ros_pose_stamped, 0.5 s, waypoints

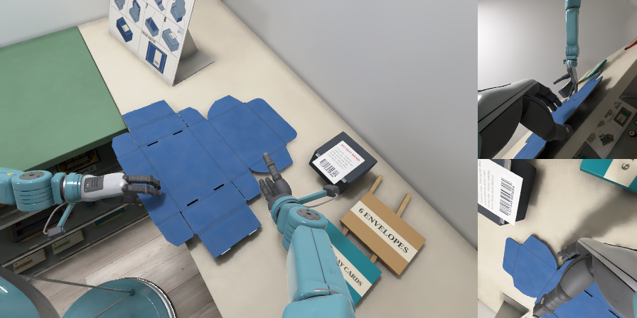R 654 -142 74, 50 86 -9, 2 -11 -99, 96, tips 15 -12 123, 21 106 124, 4 106 125. L 423 37 57, 50 -40 -77, -60 48 -64, 42, tips 15 -18 124, 21 -75 126, 4 -76 125. Base. Camera 371 -274 644, 40 31 -86, 64 -76 2
right_pose: {position: {x: 0.6545, y: -0.1420, z: 0.0741}, orientation: {x: -0.718, y: 0.166, z: -0.198, w: 0.647}}
right_gripper: {position: 0.0960}
right_thumb: {thumb_x: 0.0150, thumb_y: -0.0123, thumb_z: 0.1229}
right_index: {index_x: 0.0212, index_y: 0.1061, index_z: 0.1241}
right_middle: {middle_x: 0.0040, middle_y: 0.1062, middle_z: 0.1254}
left_pose: {position: {x: 0.4227, y: 0.0370, z: 0.0574}, orientation: {x: -0.405, y: 0.848, z: -0.308, w: 0.146}}
left_gripper: {position: 0.0420}
left_thumb: {thumb_x: 0.0154, thumb_y: -0.0183, thumb_z: 0.1244}
left_index: {index_x: 0.0210, index_y: -0.0752, index_z: 0.1256}
left_middle: {middle_x: 0.0042, middle_y: -0.0755, middle_z: 0.1250}
base: {forward: 0.0000, left: 0.0000, turn_left: 0.000}

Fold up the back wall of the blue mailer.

right_pose: {position: {x: 0.6653, y: -0.1108, z: 0.0730}, orientation: {x: -0.722, y: 0.146, z: -0.180, w: 0.652}}
right_thumb: {thumb_x: 0.0150, thumb_y: -0.0124, thumb_z: 0.1234}
right_index: {index_x: 0.0212, index_y: 0.1060, index_z: 0.1242}
right_middle: {middle_x: 0.0041, middle_y: 0.1055, middle_z: 0.1254}
left_pose: {position: {x: 0.4293, y: 0.0358, z: 0.1176}, orientation: {x: -0.405, y: 0.848, z: -0.308, w: 0.146}}
left_gripper: {position: 0.0418}
left_thumb: {thumb_x: 0.0153, thumb_y: -0.0184, thumb_z: 0.1239}
left_index: {index_x: 0.0210, index_y: -0.0754, index_z: 0.1257}
